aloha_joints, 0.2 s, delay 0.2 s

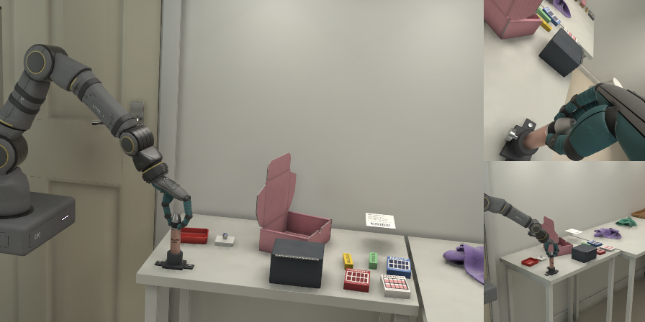R joints -10 20 -21 108 20 18 -16, 546 -59 870, -1 0 -100, 99 -15 -1, 15, tips 14 26 104, 19 54 105, 3 54 105. Torso joints 458. Camera 1025 -1621 1428, -20 95 -24, 97 22 6
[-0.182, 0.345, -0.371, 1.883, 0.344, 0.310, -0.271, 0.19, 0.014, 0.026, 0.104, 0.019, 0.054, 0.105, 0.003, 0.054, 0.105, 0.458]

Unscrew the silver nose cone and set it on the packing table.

[0.433, 0.514, 0.133, 1.604, 0.702, 0.818, -1.503, 0.01, 0.013, 0.041, 0.098, 0.017, 0.042, 0.101, 0.003, 0.048, 0.103, 0.458]
